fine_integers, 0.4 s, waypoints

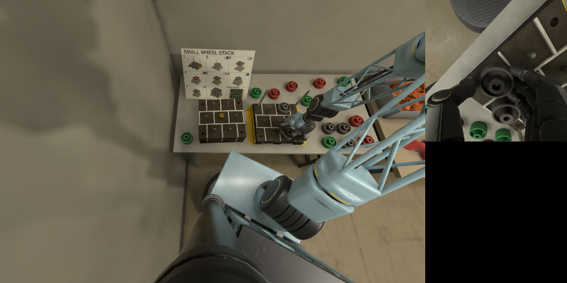R 483 -25 84, 0 1 -100, 32 95 1, 68, tips 0 -46 176, 30 34 177, 0 46 178, -30 35 177. Base. Camera -12 227 869, 29 15 -94, 45 -89 0
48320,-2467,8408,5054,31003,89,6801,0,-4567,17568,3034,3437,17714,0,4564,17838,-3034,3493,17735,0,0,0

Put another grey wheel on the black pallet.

48377,-2448,8284,5052,30997,89,7316,0,-4892,17598,3034,3776,17733,0,4911,17858,-3034,3840,17760,-7,0,1
